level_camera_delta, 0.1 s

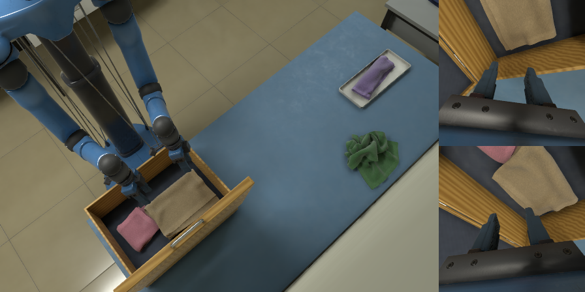R -374 1352 446, 36 91 -21, -6 25 97, 46. L -221 1352 573, 26 93 -26, -6 28 96, 46. Base. Camera 2425, -6 90 43, 100 7 0

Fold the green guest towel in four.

R496499503504516499503 L500499505504516497500 B500500500
